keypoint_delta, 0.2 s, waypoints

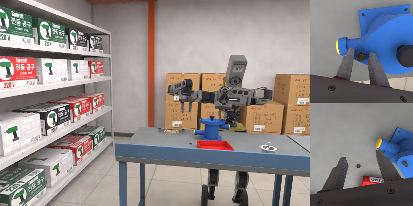R 240 337 1606, 0 100 0, 91 0 40, 52. L 500 382 1562, 0 100 0, -87 0 49, 26. Base. Camera 1384, 0 17 99, 100 -1 0

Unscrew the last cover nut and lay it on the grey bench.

R500500500500501499500501500 L500500500522500519478500480
